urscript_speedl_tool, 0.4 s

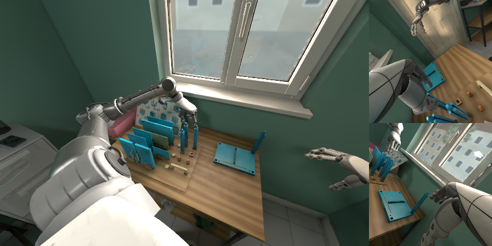R 516 437 244, -11 91 41, -23 -43 88, 104, tips 9 -10 133, 25 112 135, 6 113 135, -11 113 131. L 21 440 524, 4 100 0, -92 4 38, 18, tips 15 -27 134, 16 -75 135, 7 -46 80, -11 -44 72. Base. Head 42 39. Camera 701, 0 64 77, 100 0 0

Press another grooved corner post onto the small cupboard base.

speedl(in_tool([0.000, 0.001, 0.001, 0.00, 0.00, 0.00]), a=5) # right
rq_move(0) # right
set_thumb([0.000, 0.000, 0.000]) # right
set_index([0.000, 0.000, 0.000]) # right
set_middle([0.000, 0.000, 0.000]) # right
set_ring([0.000, 0.000, 0.000]) # right
speedl(in_tool([0.024, 0.064, 0.019, 0.00, 0.00, 0.00]), a=5) # left
rq_move(210) # left
set_thumb([0.000, 0.000, 0.000]) # left
set_index([0.000, 0.000, 0.000]) # left
set_middle([0.000, 0.000, 0.000]) # left
set_ring([0.000, 0.000, 0.000]) # left
set_base([0.000, 0.000, 0.000])
set_head([0.00, 0.00])
